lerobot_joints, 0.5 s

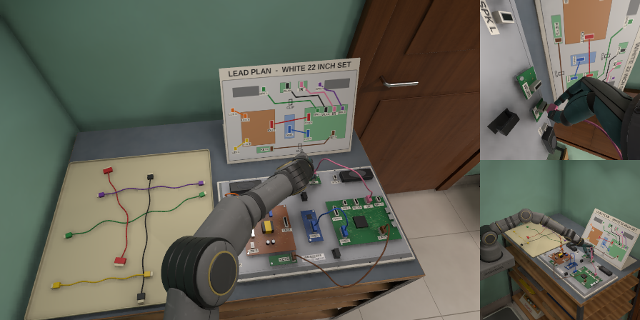R joints 8 67 -39 64 72 11 -89, 618 -367 912, 0 -64 -77, 100 -1 1, 6, tips 13 26 104, 13 51 105, 6 38 52. Torso joints 587. Base. Camera 188 -98 1601, 58 -7 -81, -12 -99 0
{"j1.pos": 8.2, "j2.pos": 66.9, "j3.pos": -39.0, "j4.pos": 64.0, "j5.pos": 72.0, "j6.pos": 11.2, "j7.pos": -88.6, "grip.pos": 8, "thumb_x.pos": 13.3, "thumb_y.pos": 25.6, "thumb_z.pos": 104.4, "index_x.pos": 12.9, "index_y.pos": 51.3, "index_z.pos": 105.3, "middle_x.pos": 5.7, "middle_y.pos": 37.5, "middle_z.pos": 52.4, "t1.pos": 586.9, "forward.pos": 0.0, "left.pos": 0.0, "turn_left.pos": 0.0}

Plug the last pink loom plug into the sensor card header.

{"j1.pos": 9.7, "j2.pos": 66.6, "j3.pos": -36.1, "j4.pos": 64.2, "j5.pos": 73.3, "j6.pos": 9.0, "j7.pos": -91.1, "grip.pos": 0, "thumb_x.pos": 13.2, "thumb_y.pos": 37.6, "thumb_z.pos": 100.4, "index_x.pos": 14.9, "index_y.pos": 39.3, "index_z.pos": 101.3, "middle_x.pos": 5.6, "middle_y.pos": 37.6, "middle_z.pos": 52.4, "t1.pos": 586.8, "forward.pos": 0.0, "left.pos": 0.0, "turn_left.pos": 0.0}
